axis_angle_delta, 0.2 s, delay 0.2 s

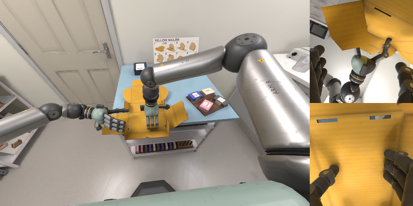R 487 -25 20, -1 0 -100, -100 0 1, 80, tips 0 -49 145, 23 47 147, 0 48 147, -23 48 147. L 462 121 100, -8 -96 -26, 94 1 -35, 125, tips 0 72 146, 23 -71 147, 0 -71 147, -23 -71 147. Base. Head -6 47. Camera 130 -6 552, 68 -7 -73, -10 -99 0

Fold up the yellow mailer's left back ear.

right position: -0.1 -0.1 -1.5; rotation: -0.25 -0.93 -0.28 0.7; gripper: 6.5; thumb: 0.0 0.2 0.0; index: 0.0 0.1 0.1; middle: 0.0 -0.4 0.0; ring: 0.0 -0.3 0.1
left position: 1.2 4.1 0.0; rotation: 0.92 -0.06 -0.39 14.2; gripper: 9.7; thumb: 0.0 -1.3 0.0; index: 0.0 1.6 0.0; middle: 0.0 1.7 0.0; ring: 0.0 1.7 0.0
base: 0.0 0.0 0.0
